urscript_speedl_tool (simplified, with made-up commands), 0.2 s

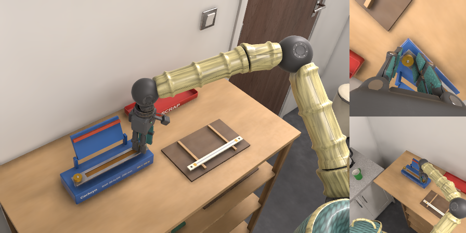R -25 952 878, -1 100 1, -40 0 -92, 36. Base. Camera 1054, 6 68 73, 100 -9 0

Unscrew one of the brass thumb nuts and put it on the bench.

speedl(in_tool([0.000, 0.000, 0.000, -0.02, -0.01, 1.90]), a=5)
rq_move(171)
set_base([0.000, 0.000, 0.00])
